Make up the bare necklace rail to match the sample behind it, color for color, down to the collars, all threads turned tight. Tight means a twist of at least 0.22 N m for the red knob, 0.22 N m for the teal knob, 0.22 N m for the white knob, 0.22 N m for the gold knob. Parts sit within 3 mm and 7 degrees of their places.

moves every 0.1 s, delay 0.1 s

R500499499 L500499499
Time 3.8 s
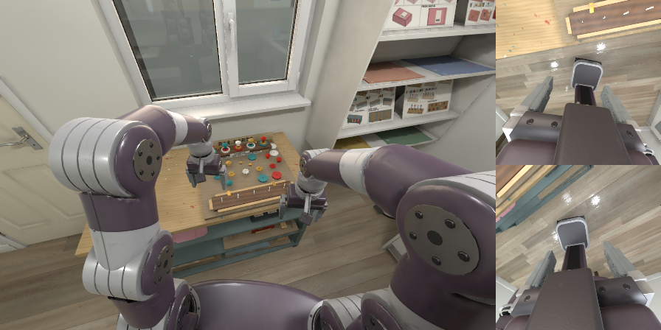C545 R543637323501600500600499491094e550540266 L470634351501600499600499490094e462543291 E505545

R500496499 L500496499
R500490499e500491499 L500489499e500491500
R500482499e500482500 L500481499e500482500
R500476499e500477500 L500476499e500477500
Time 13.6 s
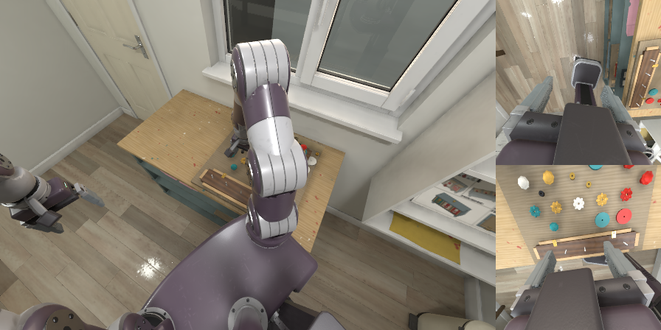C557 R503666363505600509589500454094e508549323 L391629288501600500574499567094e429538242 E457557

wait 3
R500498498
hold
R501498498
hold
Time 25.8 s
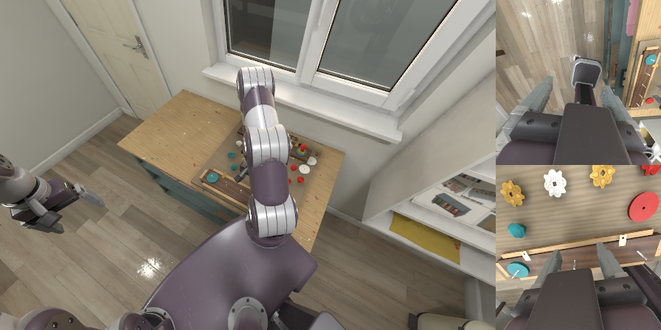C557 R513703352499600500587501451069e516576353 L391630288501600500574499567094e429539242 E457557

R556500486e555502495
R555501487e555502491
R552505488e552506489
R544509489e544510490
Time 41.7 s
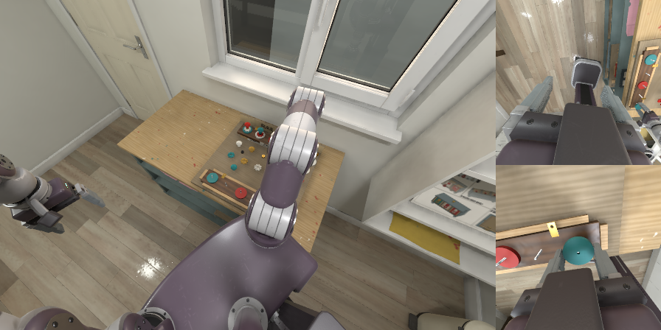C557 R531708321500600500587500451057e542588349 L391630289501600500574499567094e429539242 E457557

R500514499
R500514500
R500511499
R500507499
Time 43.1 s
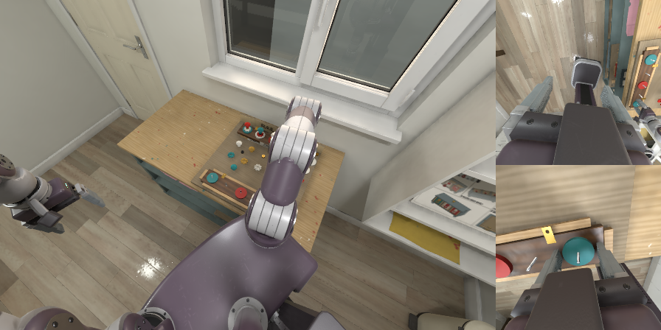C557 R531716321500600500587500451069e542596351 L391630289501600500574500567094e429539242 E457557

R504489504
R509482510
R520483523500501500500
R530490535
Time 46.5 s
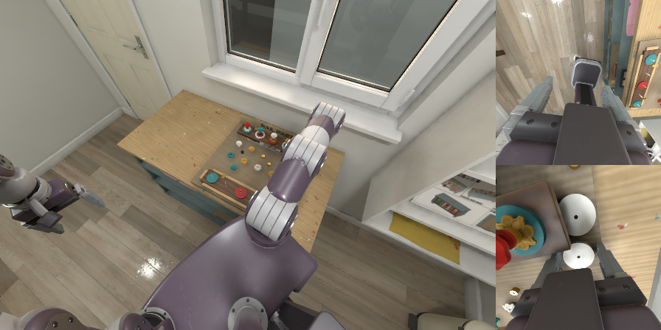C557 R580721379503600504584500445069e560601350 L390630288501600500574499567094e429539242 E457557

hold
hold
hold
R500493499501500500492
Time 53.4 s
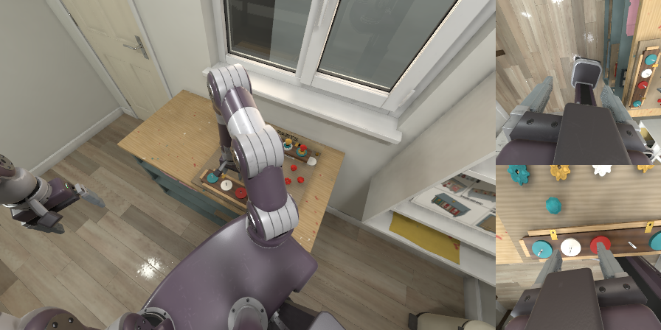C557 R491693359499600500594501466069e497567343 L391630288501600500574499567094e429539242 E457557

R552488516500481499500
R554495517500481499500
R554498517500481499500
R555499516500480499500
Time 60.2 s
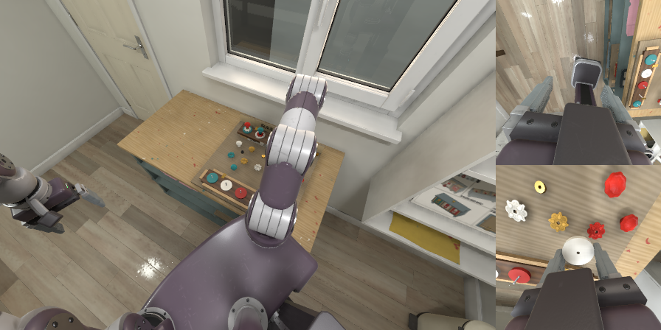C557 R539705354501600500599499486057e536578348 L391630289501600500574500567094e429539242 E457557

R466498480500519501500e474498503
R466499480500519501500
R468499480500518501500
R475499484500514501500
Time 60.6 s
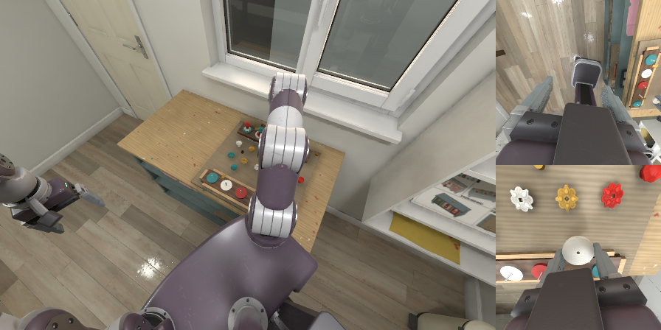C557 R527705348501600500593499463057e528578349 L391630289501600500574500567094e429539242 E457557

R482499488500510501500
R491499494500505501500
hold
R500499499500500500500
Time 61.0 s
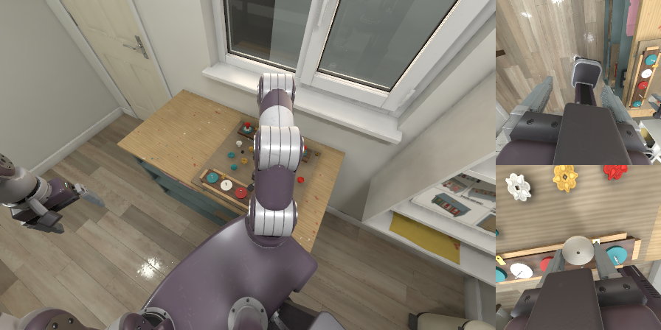C557 R520705344500600500587500451057e520578349 L391630289501600500574499567094e429539242 E457557

hold
hold
hold
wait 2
R495501488
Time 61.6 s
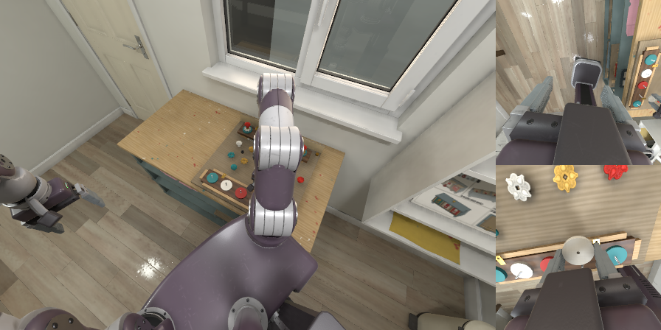C557 R520705344500600500587500451057e520578349 L391630289501600500574499567094e429539242 E457557

R489502478
R485502473
R485502474
R489501479
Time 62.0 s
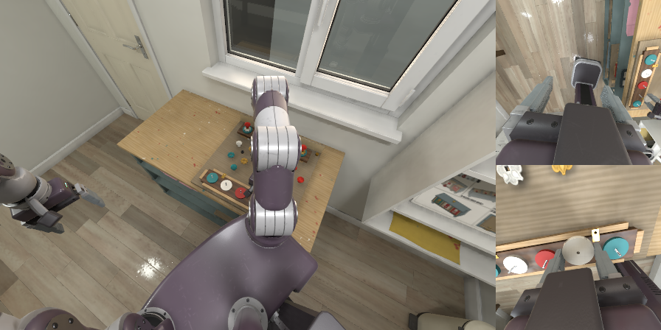C557 R515706336500600500587500451057e513580349 L391630289501600500574500567094e429539242 E457557

R493501486
R497501492
R499502497
R500503499
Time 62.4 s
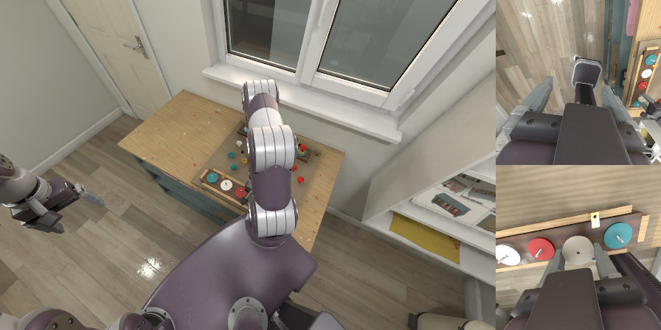C557 R513707331500600500587500451057e511582349 L391630289501600500574499567094e429539242 E457557

R501504499
hold
hold
R500499499
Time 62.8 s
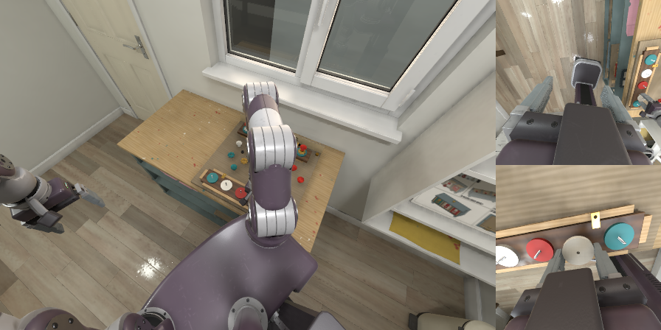C557 R513708331500600500587500451057e511583349 L391630288501600500574499567094e429539242 E457557

hold
R500500499
R500505499
R500510499
R501513499
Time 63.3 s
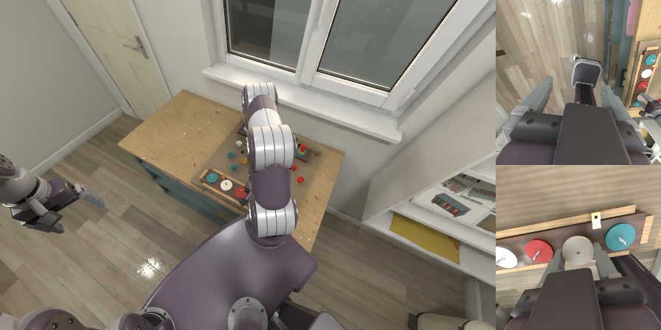C557 R513711331500600500587500451057e510586350 L391630289501600500574499567094e429539242 E457557

R501513499
R500511499
R500508499
hold
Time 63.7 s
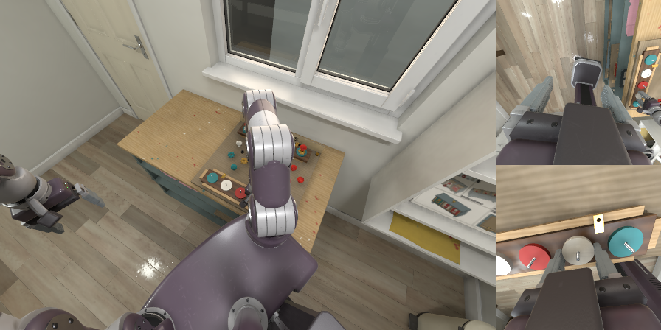C557 R513716331500600500587500451057e510592352 L391630288501600500574499567094e429539242 E457557

hold
hold
R500500499500500500512
hold
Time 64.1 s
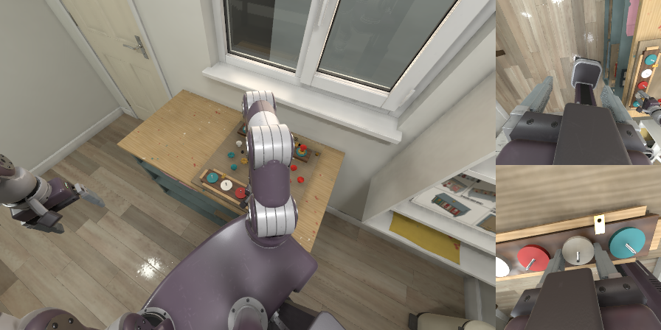C557 R513716331500600500587500451057e510592352 L391630289501600500574499567094e429539242 E457557

hold
hold
R501493500
R503482504
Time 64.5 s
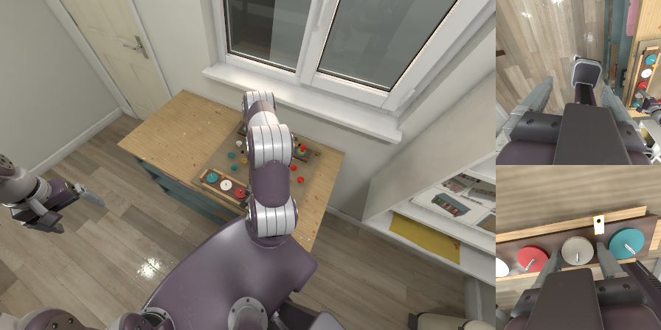C557 R513715331500600500587500451069e511591352 L391630289501600500574499567094e429539242 E457557

R507475511500496500500
R513475520500489500500
R517480528500484500485
R519487533500482500500
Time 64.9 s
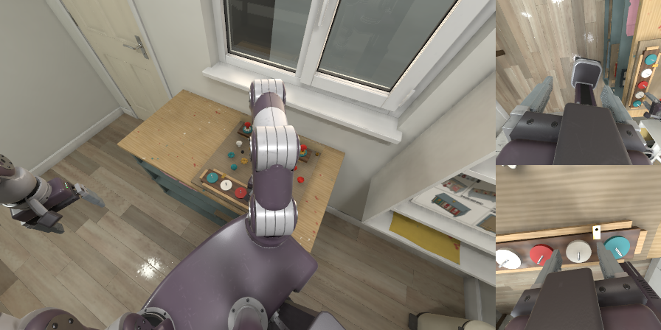C557 R517706339500600500593500463060e518579349 L391630289501600500574499567094e429539242 E457557

R520493535500481500500
R519496534500481499500
R519498534500481499500
R519499534501481500500
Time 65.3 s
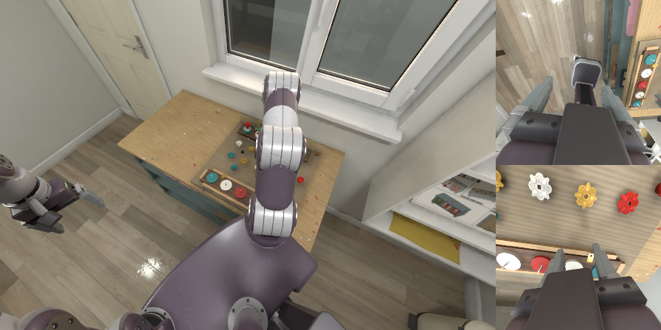C557 R526704354500600499600500491054e525577349 L391630289501600500574499567094e429539242 E457557

R519501534501481500500
R519502533501481500500e512509502 Le500501500
R517504528500483500500
R512505519500487500500
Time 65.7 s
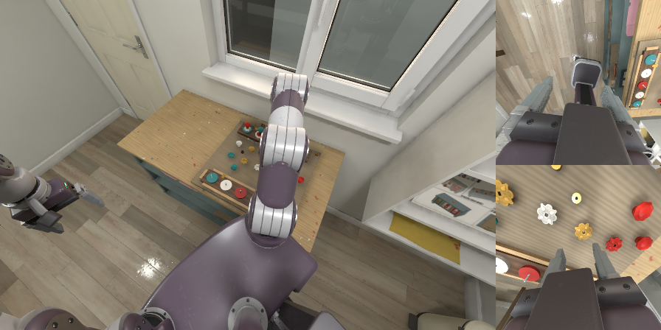C557 R534705367500600500598500518054e530580350 L391629288501600500574499567094e429539242 E457557

R507505510501492500500
R503502504
hold
hold
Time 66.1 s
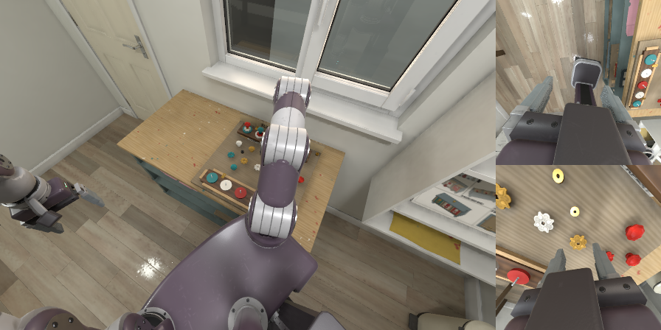C557 R536707370500600500597500524054e531582352 L391629288501600500574499567094e429539242 E457557

hold
hold
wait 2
R500508498
R500516498500499500500
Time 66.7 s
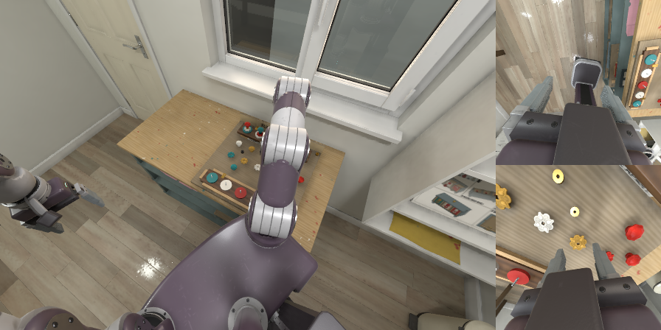C557 R536707371500600500597500524054e531583352 L391629289501600500574500567094e429539242 E457557

R500522498
R500522499
R500518498
R500511498
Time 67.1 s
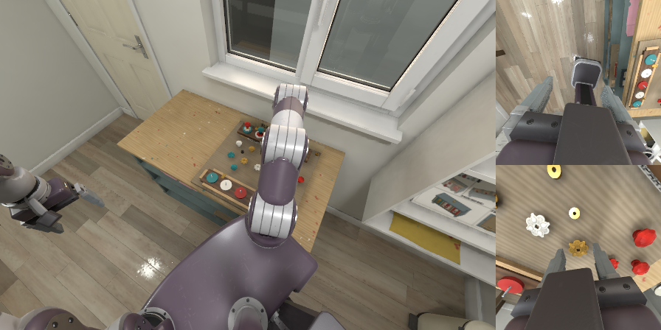C557 R536716370500600500597500525054e532591355 L391629288501600500574499567094e429539242 E457557

R500504498
hold
hold
hold
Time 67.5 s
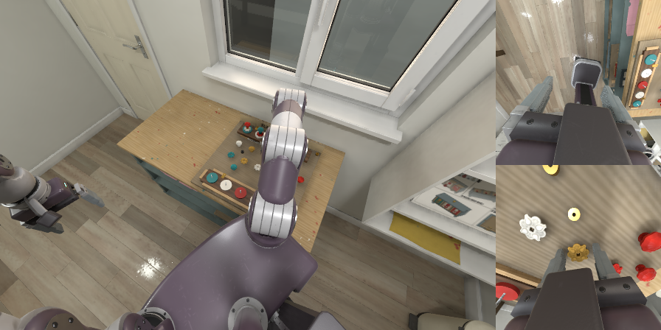C557 R536718370500600500597500525054e532593355 L391629288501600500574499567094e429539242 E457557

R500499499500500499481
hold
hold
hold
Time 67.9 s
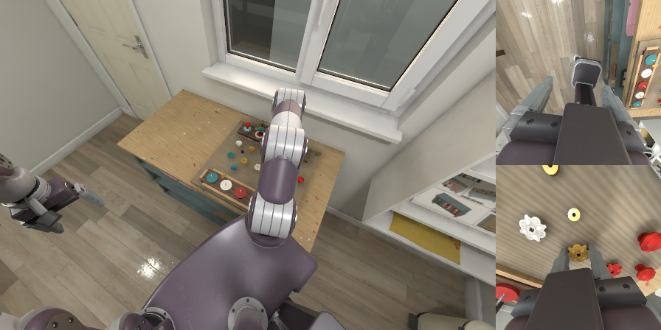C557 R536718370500600500597500525040e532593355 L391629288501600500574500567094e429539242 E457557

R500493496
R500482493500500500493
R501475486500503500500
R502476477500510501504
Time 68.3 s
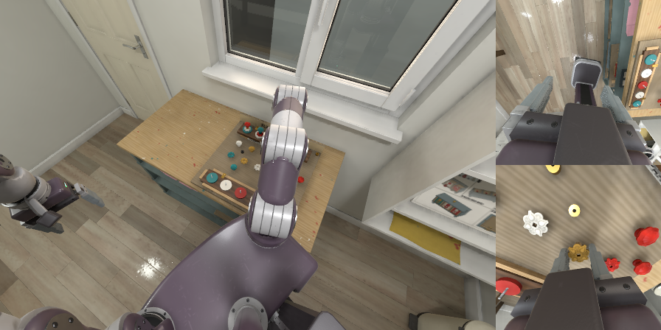C557 R536713367500600500597499524040e532587353 L391629288501600500574500567094e429539242 E457557

R502481472500516501500
R502487470500519500500
R502491469499519500500
R503494468499519500500e507493490
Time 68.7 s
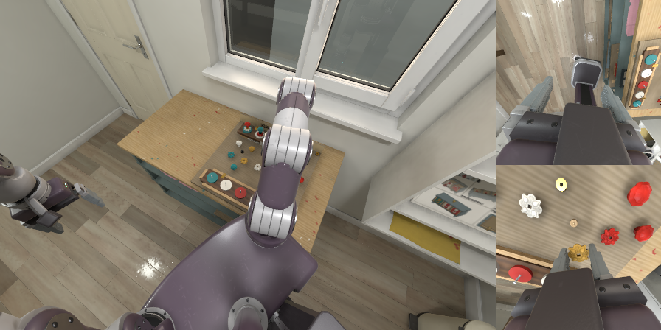C557 R536707356500600500600500499040e534580348 L391629289501600500574500567094e429539242 E457557

R503496467500519500500e509495492
R502497467500519500500e510497495 Le499499501
R502498467500519500500
R503499468500519500500
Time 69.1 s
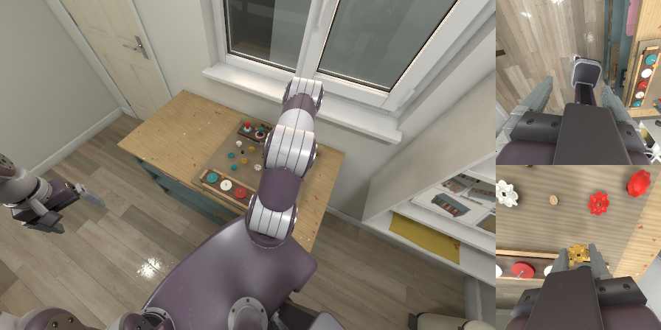C557 R537706343500600500596500471040e538579345 L391630289501600500574500567094e429539242 E457557

R503499471500517500500
R502499476499514500500
R501499484499509500500
R500499492500504500500
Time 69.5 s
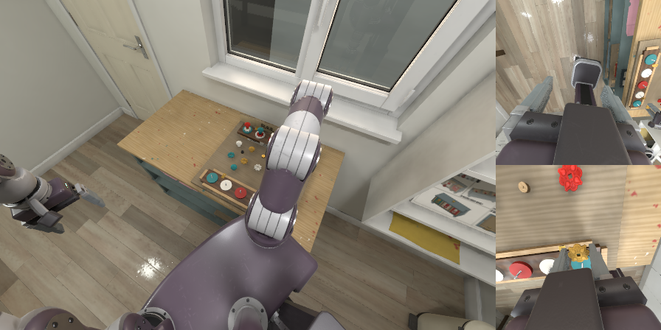C557 R538706333500600500588500452040e542579342 L391630289501600500574499567094e429539242 E457557

hold
hold
hold
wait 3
R495500490500501499500
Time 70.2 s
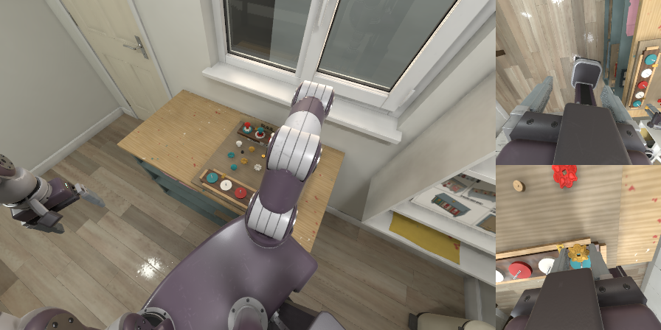C557 R538706333500600500588500452040e542579342 L391630289501600500574499567094e429539242 E457557

R490501481
R486502476
R486502477
R490501482500501500500
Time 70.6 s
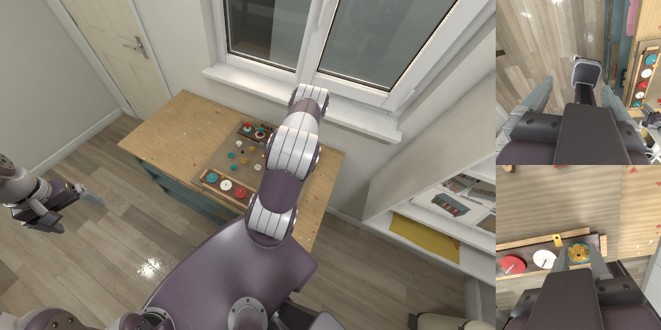C557 R533707324501600500587499451040e539582343 L391630289501600500574500567094e429539242 E457557

R493501488
R497501493
R499502497
R500503499
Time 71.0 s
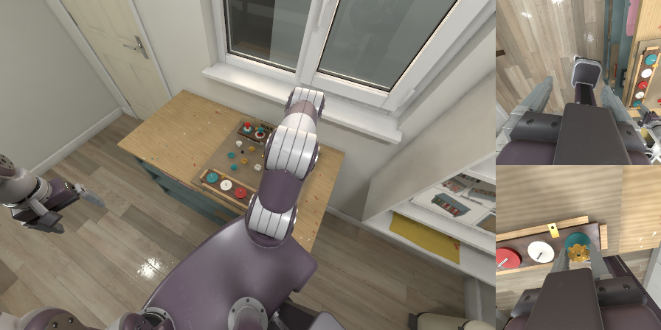C557 R531708321500600500587500450040e539584343 L391630289501600500574499567094e429539242 E457557

R500504499
hold
hold
hold
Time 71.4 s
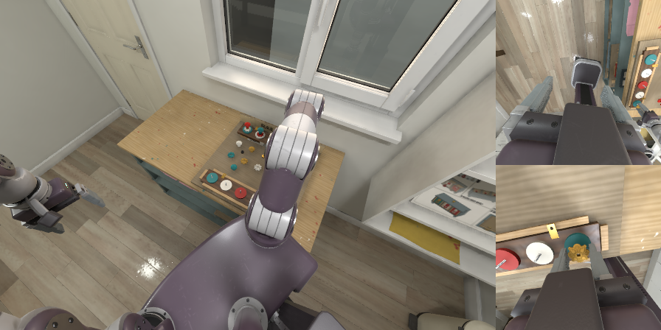C557 R531709321500600500587500450040e539586343 L391630289501600500574499567094e429539242 E457557

R500505499
R500511499
R500511499
R500508500
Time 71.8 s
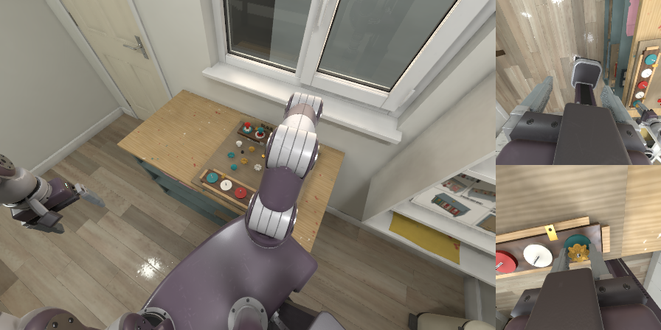C557 R531713321500600500587500450040e539590345 L391630289501600500574499567094e429539242 E457557

R500504499
hold
hold
hold
R500500499500500500512
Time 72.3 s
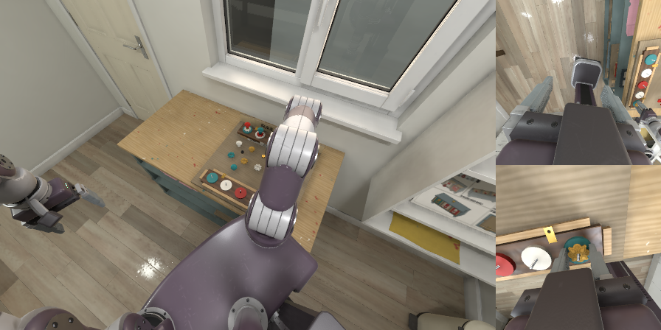C557 R531714321500600500587500450040e540591345 L391630289501600500574499567094e429539242 E457557

hold
hold
hold
R500493500
